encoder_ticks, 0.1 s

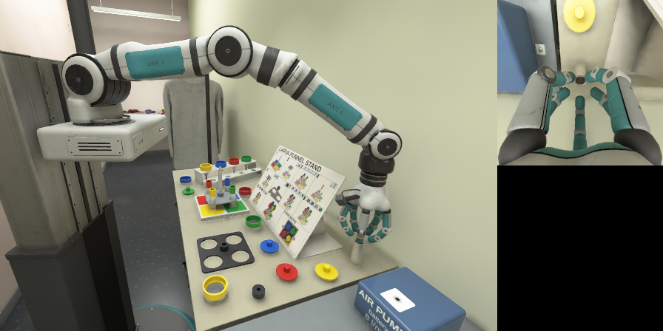R joints 11 73 50 0 57 -67, 758 -135 103, 0 0 -100, 56 83 0, 36, tips 0 -26 146, 25 -8 146, 16 21 147, -15 21 146, -25 -8 147. Torso joints 865. Base. Camera 406 -648 473, 7 94 -32, 100 -7 2
2174,2881,2618,2049,2691,1288,36,0,-26,146,25,-8,146,16,21,147,-15,21,146,-25,-8,147,865,0,0,2048

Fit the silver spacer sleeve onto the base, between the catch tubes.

2174,2885,2616,2049,2688,1288,36,0,-26,146,25,-9,146,16,21,147,-15,20,146,-25,-8,147,865,0,0,2048
